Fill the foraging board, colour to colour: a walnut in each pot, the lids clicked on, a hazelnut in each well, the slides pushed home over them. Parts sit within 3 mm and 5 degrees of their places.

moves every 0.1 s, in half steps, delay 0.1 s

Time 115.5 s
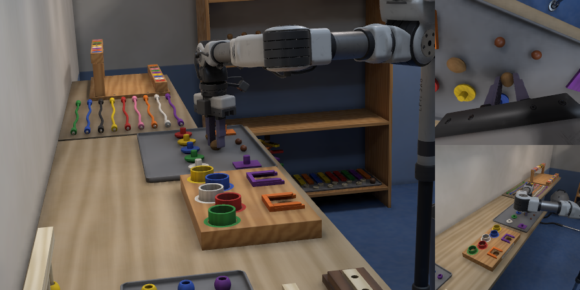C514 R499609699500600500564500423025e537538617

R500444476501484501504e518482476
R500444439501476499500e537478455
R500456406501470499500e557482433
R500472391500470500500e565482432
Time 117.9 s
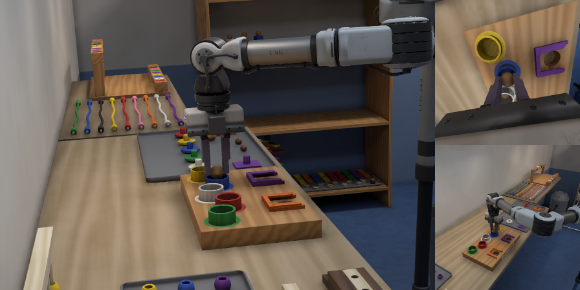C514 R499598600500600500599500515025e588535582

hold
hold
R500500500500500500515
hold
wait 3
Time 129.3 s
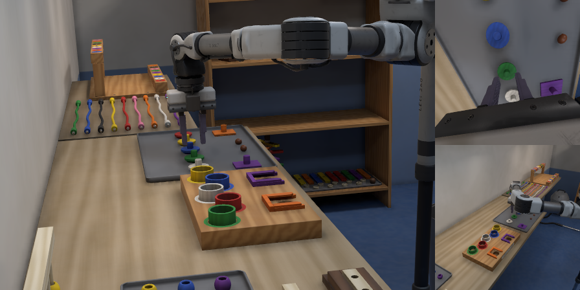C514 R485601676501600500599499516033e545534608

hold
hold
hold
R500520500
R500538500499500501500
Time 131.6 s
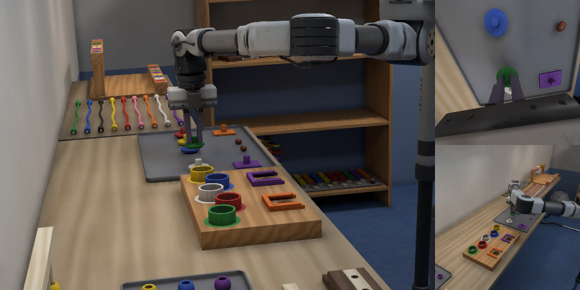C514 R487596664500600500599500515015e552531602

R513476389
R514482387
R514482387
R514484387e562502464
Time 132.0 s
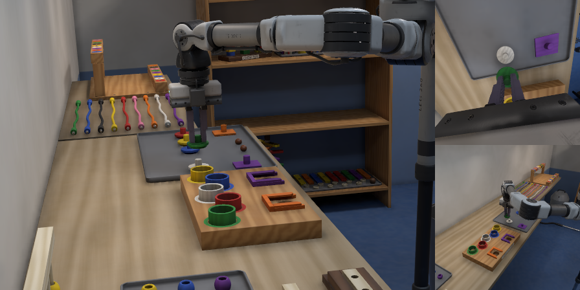C514 R490591641500600501599500515015e566530592

R514488387
R513494386
R513496386
R514498387
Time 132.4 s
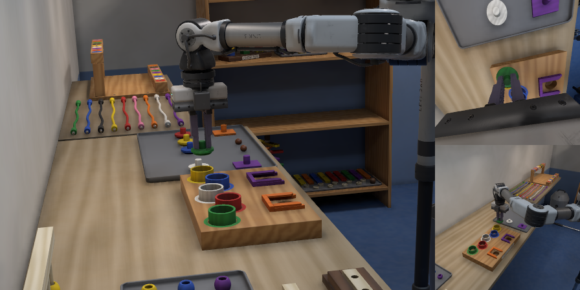C514 R492589616500600501599500515015e578530586

R514500387
R516502386
R514500384
R513500386
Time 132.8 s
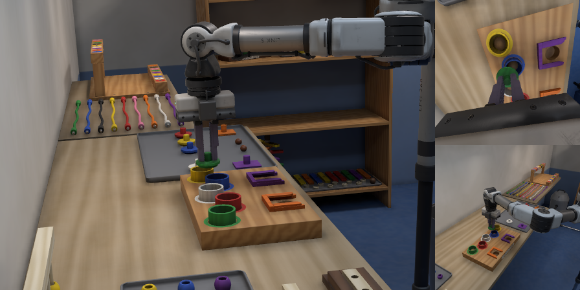C514 R495589592500600501599500515015e586532583

R514500387
R514500387
R513500389
R513500392
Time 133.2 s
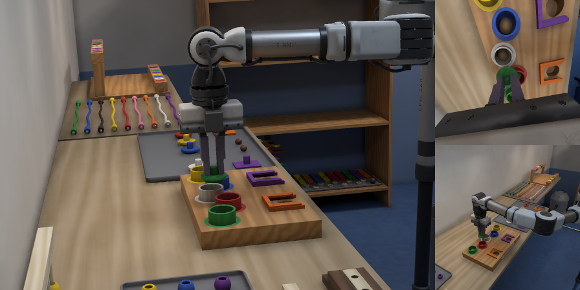C514 R498589568500600501599500515015e588533582

R511502406
R510504426
R506504454
R502502480
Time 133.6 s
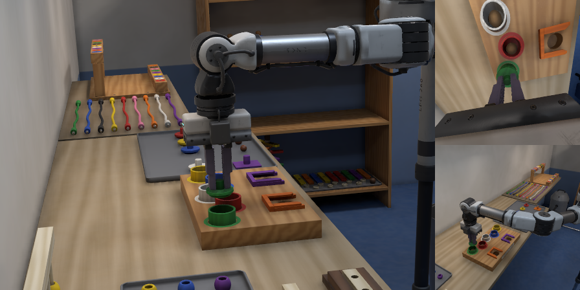C514 R500590552500600500599500515015e586534582

hold
hold
R500516500
R500530500
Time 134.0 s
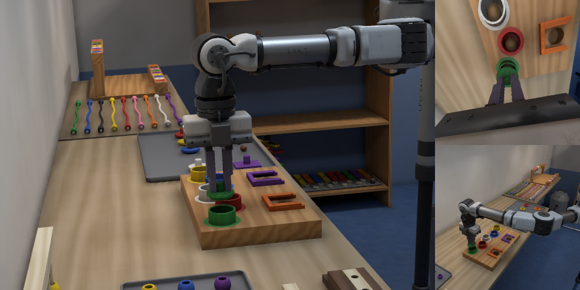C514 R500591551500600500599500515015e586535582

R500532500
R500524500
R500522500
R500520500
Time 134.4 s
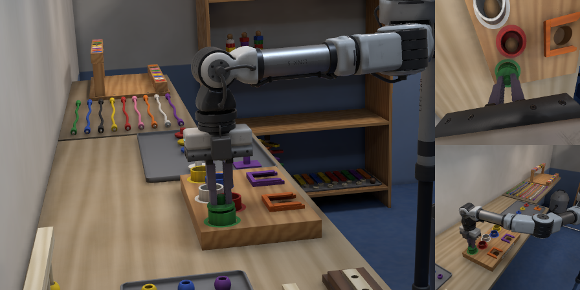C514 R500597551500600500599500515015e586538582

R500520500
R500526500
R500528500
R500522500
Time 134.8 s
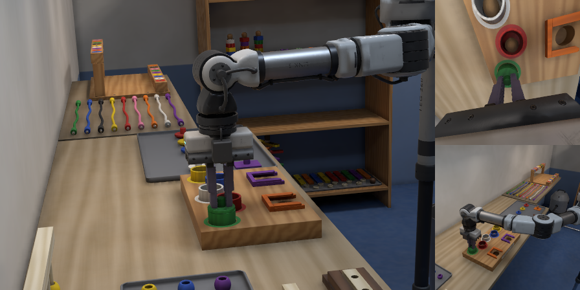C514 R500597551499600500599501515015e586538582

R499512499
R499502499
hold
R500500500
hold
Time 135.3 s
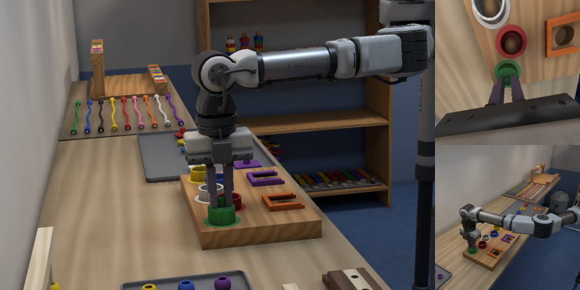C514 R500597551500600500599500515015e586538582

hold
R499500499501502499519
hold
hold
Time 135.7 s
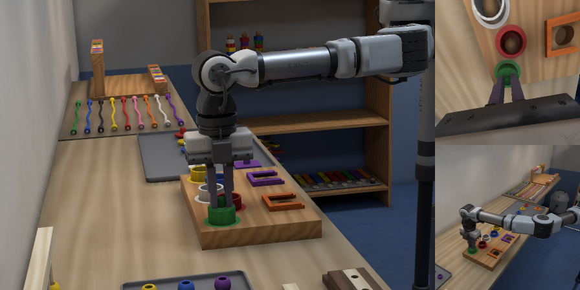C514 R500597551500600501599500515015e585538582

R500502500
hold
hold
R500488500
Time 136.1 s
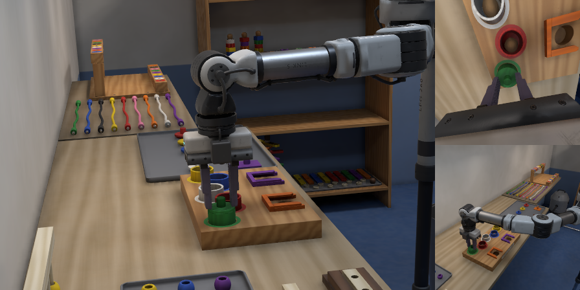C514 R500597551500600501599500515034e585538582

R500462500
R497444519
R493444550
R489460579
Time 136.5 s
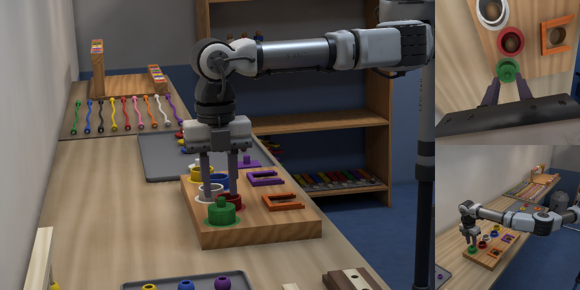C514 R500589554500600501599500515034e586533582

R486484597
R485502607500500500500
R486508610
R486508610
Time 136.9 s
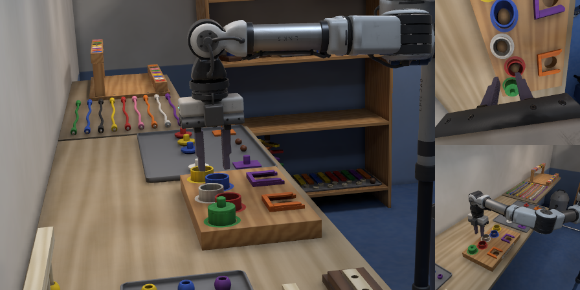C514 R497586575500600500599500515034e587530582

R484508609
R485508607
R485506607e471504509
R487506608
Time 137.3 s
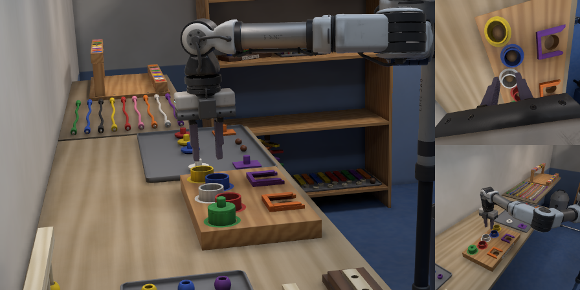C514 R494588598500600500599500515034e583530584

R486508610
R484508609
R485508607
R487508608
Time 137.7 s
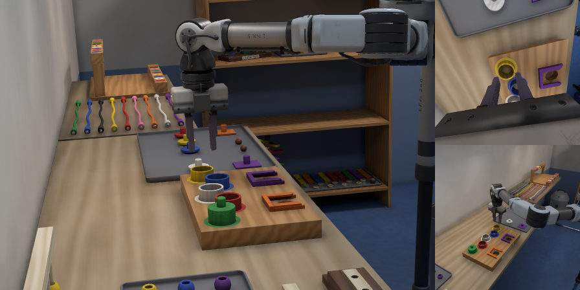C514 R491589621500600500599500515034e574530588

R486508610
R484508609
R484506609
R485506607
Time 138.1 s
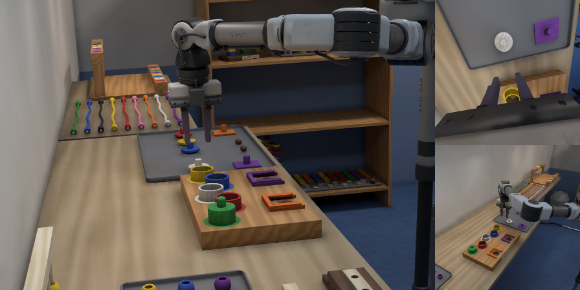C514 R488591644501600500599499515034e561530595

R487508608499500501500
R487508608
R486508610
R484506609
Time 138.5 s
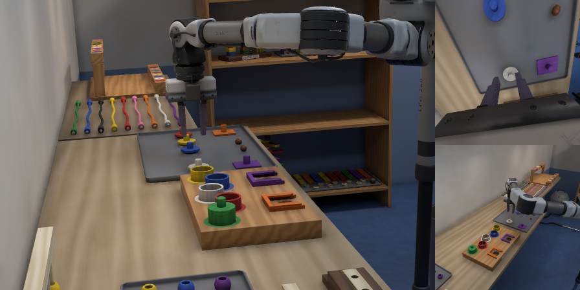C514 R485592667500600499599500515034e548529606

R484506609
R487508608501500501500
R487508608
R485506607
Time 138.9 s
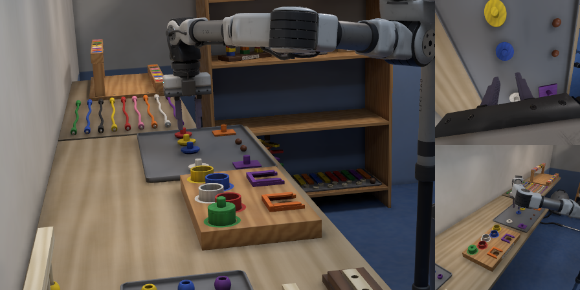C514 R483594691500600500599500515034e536530621

R484506609
R486508610
R487508608
R487508606
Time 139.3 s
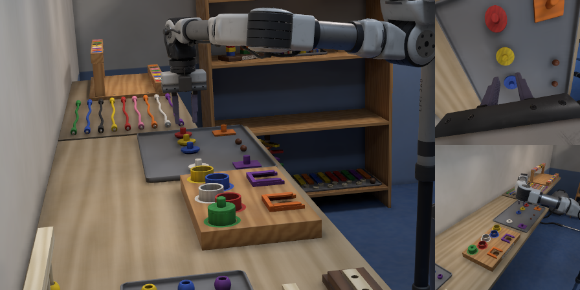C514 R479595714500600500599500515034e527532640

R486510603
R488518589
R493526563
R496522534
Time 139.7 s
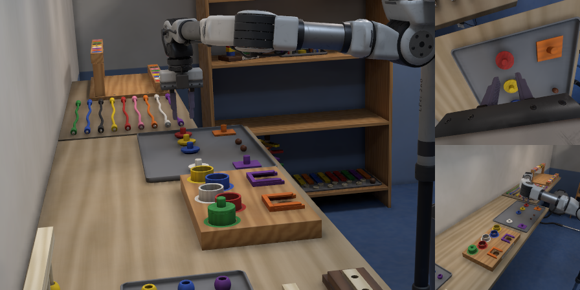C514 R477599734501600500599500515034e522535657

R498512514
hold
hold
hold
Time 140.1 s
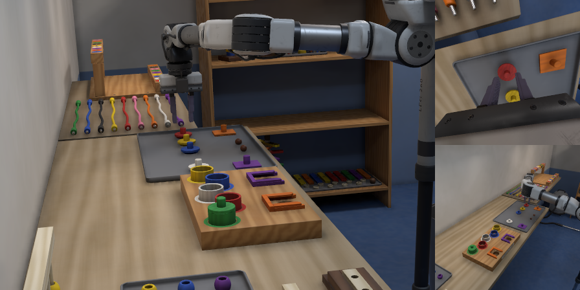C514 R477601737500600500599500515034e522536659

R499518499
R499536499
R500538500
R500526500
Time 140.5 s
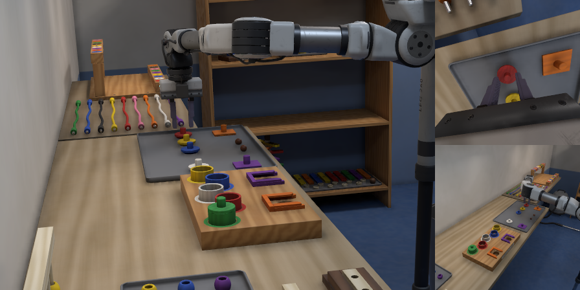C514 R476606737500600500599500515034e522538659

R500514500
R500504500
hold
hold
R500500500501500501474
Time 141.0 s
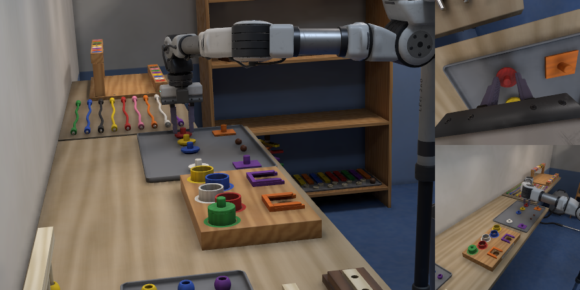C514 R476608737500600500599500515034e522539659

hold
hold
hold
hold
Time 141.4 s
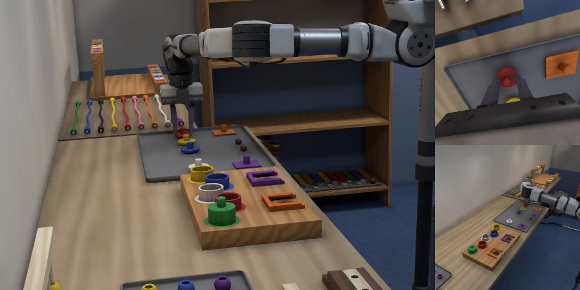C514 R476608737500600501599500515023e522539658

hold
R500496500
R501474496
R502452486
